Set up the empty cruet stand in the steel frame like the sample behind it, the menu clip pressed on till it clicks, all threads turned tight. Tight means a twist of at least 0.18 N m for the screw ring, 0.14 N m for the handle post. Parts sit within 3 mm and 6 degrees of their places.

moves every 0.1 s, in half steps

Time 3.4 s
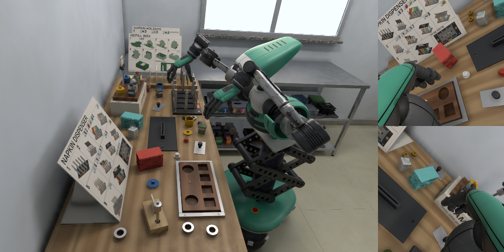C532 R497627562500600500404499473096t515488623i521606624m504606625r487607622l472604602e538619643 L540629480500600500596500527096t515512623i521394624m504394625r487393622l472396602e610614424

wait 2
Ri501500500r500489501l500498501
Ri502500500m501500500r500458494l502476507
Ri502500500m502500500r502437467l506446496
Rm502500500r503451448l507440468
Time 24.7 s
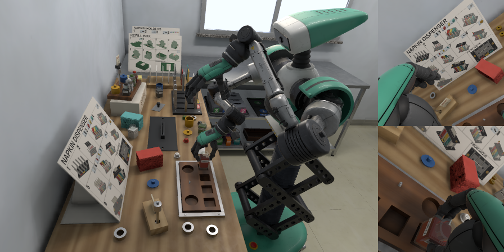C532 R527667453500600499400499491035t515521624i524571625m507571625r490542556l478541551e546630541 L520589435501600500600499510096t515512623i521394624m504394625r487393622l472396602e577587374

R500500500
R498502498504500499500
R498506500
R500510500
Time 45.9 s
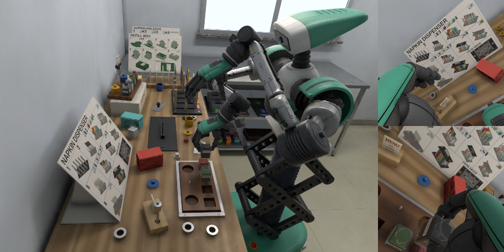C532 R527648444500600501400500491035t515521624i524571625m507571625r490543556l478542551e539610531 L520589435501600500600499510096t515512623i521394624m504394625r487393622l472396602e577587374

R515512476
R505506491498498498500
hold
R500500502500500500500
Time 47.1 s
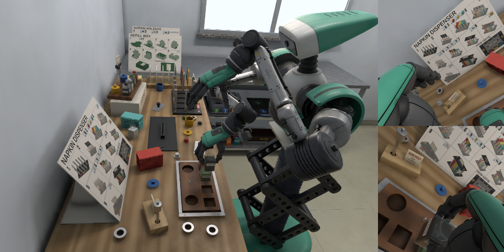C532 R529649428500600500400500491035t515521624i524571625m507571625r490543556l478542551e541611515 L521589421501600500600499509096t515512623i521394624m504394625r487393622l472396602e578587360

B500549499
Rt503518496m499491498 B500546499
B500539499
B499528500
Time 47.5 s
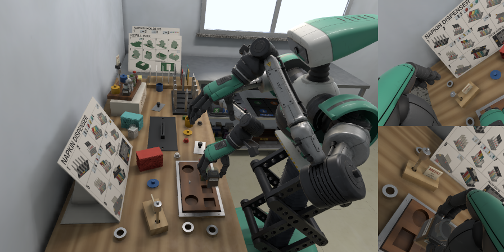C532 R531649407500600501400500491035t516521624i524571625m506570626r490543556l478542551e543611496 L523590400501600500600499509096t515512623i521394624m504394625r487393622l472396602e580587342

B499515500
hold
hold
Rt500518496
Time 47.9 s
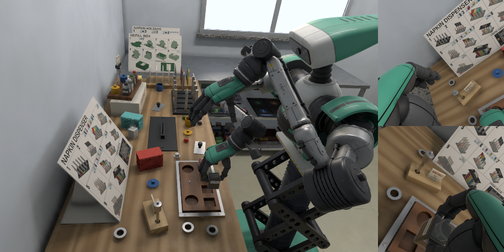C532 R531649406500600500400500491035t516521624i524571625m506570626r490543556l478542551e543611492 L523589400501600500600499509096t515512623i521394624m504394625r487393622l472396602e580587338

hold
hold
hold
hold
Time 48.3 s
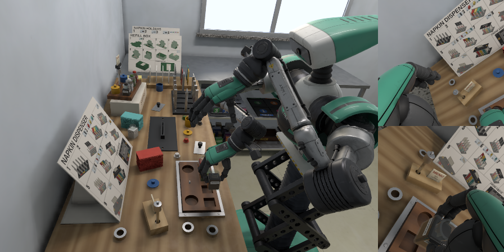C532 R531649405500600501400500491035t515521624i524571625m506571626r490543556l478542551e543611492 L523589399501600500600499509096t515512623i521394624m504394625r487393622l472396602e580587338

hold
hold
hold
R500516500 L497494492
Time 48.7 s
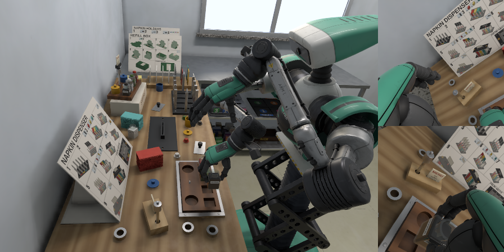C532 R531649406500600500400500491035t515521624i524571625m506571626r490543556l478542551e543611492 L523589399501600500600499509096t515512623i521394624m504394625r487393622l472396602e580587338

R500536500 L487492482e513488492
R500564500 L470506458e528496482
R500576498 L457526433e539512475
R500568500 L444542413e545522472
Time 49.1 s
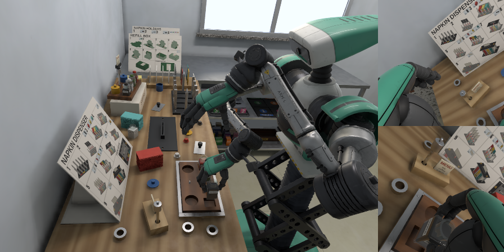C532 R531663406500600501400500491035t515521624i524571625m506571626r490543556l478542551e545615493 L516592389501600500600499509096t515512623i521394624m504394625r487393622l472396602e585587335

R500544500 L436548404
R500522500 L436550402500500502500
L437554406
L444552415
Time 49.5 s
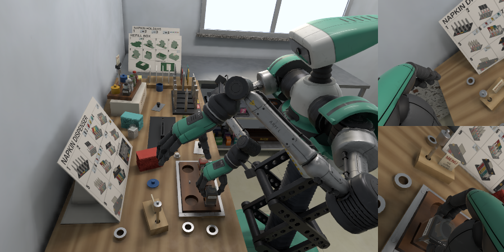C532 R531667406500600501400500491035t515521624i524571625m506571626r490543556l478542551e545618493 L503603369501600500600499509096t515512623i521394624m504394625r487393622l472396602e591592331

L452550428
L469542454
L487534480
L497518496
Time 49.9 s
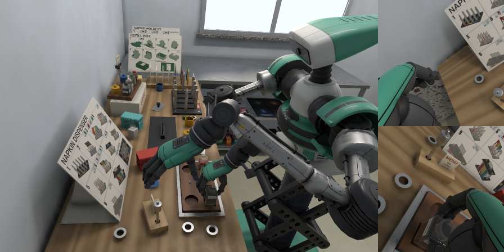C532 R531667405500600501400500491035t515521624i524571625m506571626r490543556l478542551e545618493 L498611361501600500600499509096t515512623i521394624m504394625r487393622l472396602e593595330

hold
hold
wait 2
R500500500500498500500
R500502500502498502500
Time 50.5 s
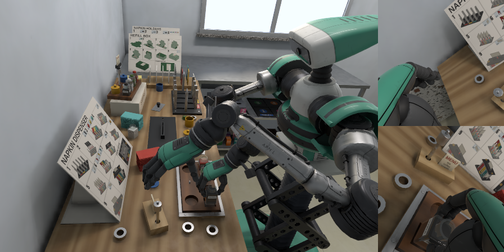C532 R531667405500600501400500491035t515521624i524571625m506571626r490543556l478542551e545618493 L498611361500600500600500509096t515512623i521394624m504394625r487393622l472396602e593595330

R500506500502498502500
R500510500t500518496m500491497
R500512500
R500512502
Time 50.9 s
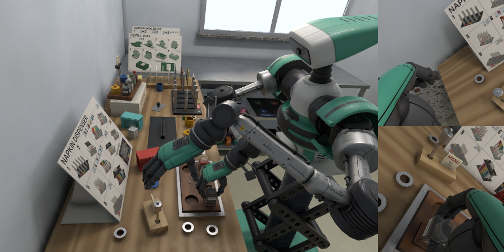C532 R530669405499600502401499490035t515521624i524571625m507571626r490543556l478542551e546619493 L498611361500600500600500509096t515512623i521394624m504394625r487393622l472396602e593595330

R502510502
R502510500
R500510500
R500512500
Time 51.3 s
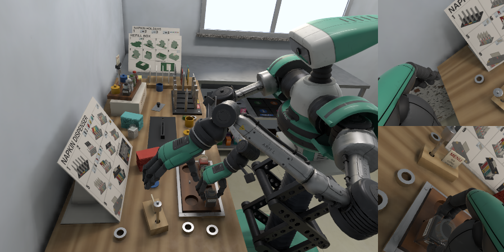C532 R531671406499600502400500490035t515521624i524571625m507571626r490543556l478542551e546620493 L498611361500600500600500509096t515512623i521394624m504394625r487393622l472396602e593595330

R500512500
hold
R500502500
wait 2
Rt501512498i500494499m499494498
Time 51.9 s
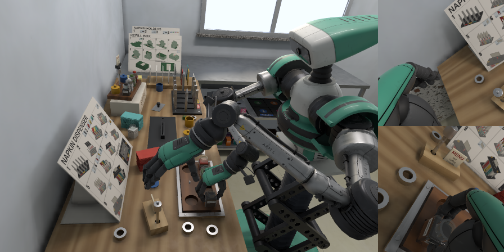C532 R531673405499600501400499490035t515521624i524571625m507571626r490543556l478542551e546620493 L498611361500600500600500509096t515512623i521394624m504394625r487393622l472396602e593595330

R500500500500502500500t500503500i500499500m500499500
Rt500499500i500501500m500501500
Rt500499500i500502500m500501500
Rt500499500i500502500m500502500
Rt500498500i500503500m500502500
